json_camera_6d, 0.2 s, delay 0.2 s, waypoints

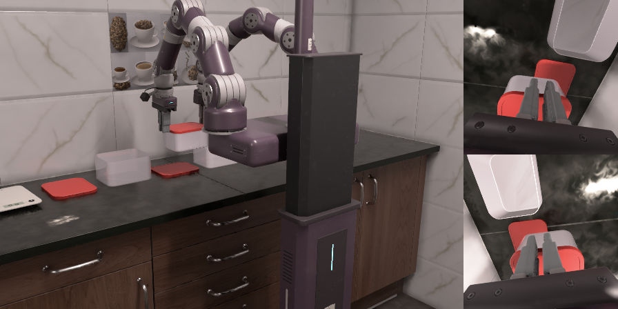R -105 -127 1938, -5 94 33, 61 29 -74, 13. L -248 -96 1832, -3 94 34, -61 -29 74, 13. Base. Camera 1411, 0 -97 -25
{"right": {"position": [-0.105, -0.127, 1.938], "rotation": [0.790, -0.168, 0.590, 0.612, 0.289, -0.736], "gripper": 0.013}, "left": {"position": [-0.248, -0.096, 1.832], "rotation": [-0.793, 0.179, -0.582, -0.608, -0.287, 0.740], "gripper": 0.013}, "base": [0.000, 0.000, 0.000]}

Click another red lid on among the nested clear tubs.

{"right": {"position": [-0.110, -0.128, 1.934], "rotation": [0.790, -0.135, 0.599, 0.609, 0.294, -0.737], "gripper": 0.013}, "left": {"position": [-0.245, -0.099, 1.835], "rotation": [-0.795, 0.211, -0.569, -0.607, -0.296, 0.738], "gripper": 0.013}, "base": [0.000, -0.007, 0.000]}
